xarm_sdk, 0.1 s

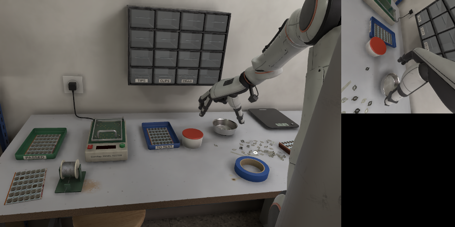R 697 -107 99, 31 -22 -93, 58 82 0, 136, tips 21 -16 175, 33 148 177, 9 149 178, -14 57 94, -30 56 85. Camera -172 303 515, 89 -20 -41, -19 -98 7
arm.set_servo_cartesian([697.0, -107.3, 99.0, -179.8, 22.3, 144.8])
arm.set_gripper_position(850)
arm.move_thumb(21.3, -15.6, 175.2)
arm.move_index(33.5, 148.2, 177.2)
arm.move_middle(9.1, 149.2, 178.2)
arm.move_ring(-14.2, 56.9, 93.6)
arm.move_little(-30.2, 55.8, 84.6)

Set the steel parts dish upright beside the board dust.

arm.set_servo_cartesian([707.3, -122.4, 83.9, -179.8, 23.2, 143.4])
arm.move_thumb(21.4, -14.9, 175.6)
arm.move_index(33.3, 148.9, 177.4)
arm.move_middle(9.1, 149.3, 178.2)
arm.move_ring(-14.3, 56.9, 93.5)
arm.move_little(-29.8, 55.8, 84.7)
